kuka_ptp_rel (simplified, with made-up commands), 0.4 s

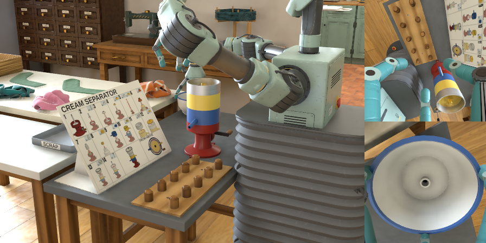R joints 94 35 -103 40 -111 102 -63, 638 -416 77, 0 0 -100, -81 -58 0, 142, tips 0 -91 140, 80 46 140, -79 45 140. L joints 135 49 -94 105 -108 142 18, 372 256 382, -1 0 -100, 98 19 -1, 67, tips 0 42 146, 36 -21 146, -36 -21 147. Torso joints 227. Base. Camera -325 1525 675, 45 -84 -32, -88 -47 0

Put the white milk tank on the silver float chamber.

R: PTP_REL {A1 8.73, A2 3.64, A3 -1.08, A4 16.64, A5 -1.85, A6 6.47, A7 9.42}
L: GRIP(67.7)
